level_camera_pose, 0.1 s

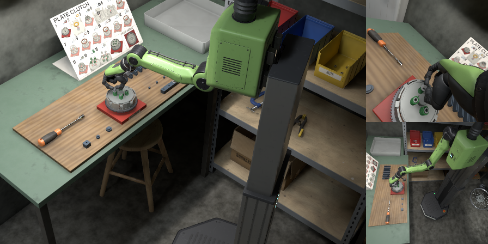R -232 1351 1612, 0 100 0, -91 0 42, 0, tips 13 36 107, 23 53 109, 7 44 73, -10 41 65. Base. Camera 2317, 3 69 73, 100 -4 0
R442838653500600500409500542000t500500500i500500500m500500500r500500500 B500500500

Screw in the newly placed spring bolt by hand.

Rt506506496i498494495r500500499
